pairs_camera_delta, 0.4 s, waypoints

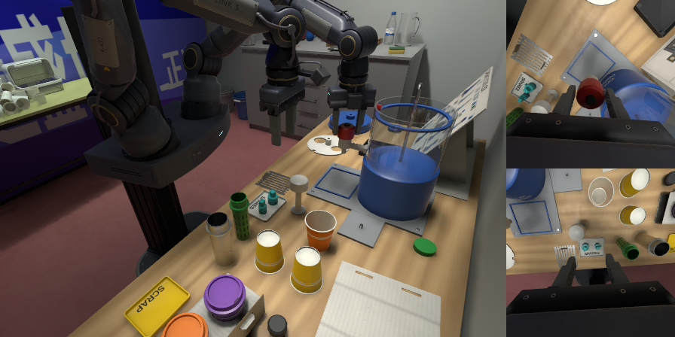R 70 -78 635, 7 83 55, -60 48 -65, 50. L 260 -108 770, 7 83 55, 100 -3 -9, 51. Base. Camera 543, -7 -83 -55

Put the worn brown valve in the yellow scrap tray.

L: position x=+0 y=+0 z=+0 rotation rx=+3.3 ry=+41.7 rz=+27.5 | base forward=+0 left=+0 turn_left=+0.0
